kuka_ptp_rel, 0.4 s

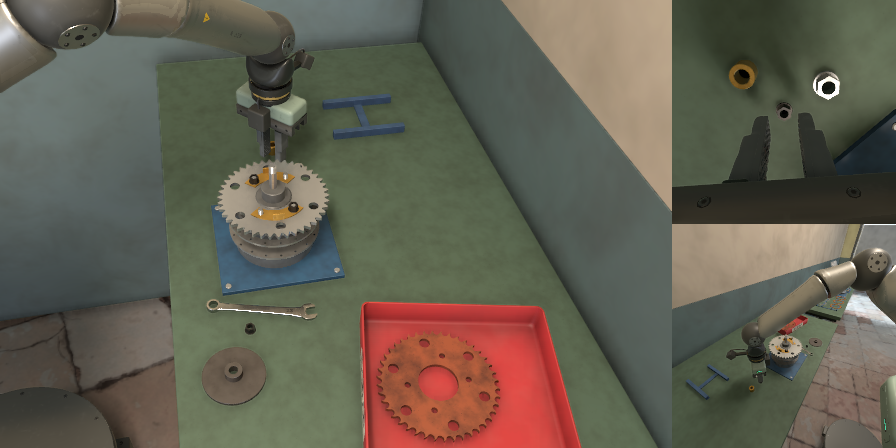R joints 6 53 40 86 -39 55 -1, 600 192 42, 0 0 -100, 72 -69 0, 22. Torso joints 536. Camera 487 -669 777, 18 66 -73, 97 -22 4

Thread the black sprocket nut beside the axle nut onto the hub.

PTP_REL {A1 -0.18, A2 0.34, A3 -0.54, A4 0.22, A5 -0.07, A6 -0.73, A7 1.00}
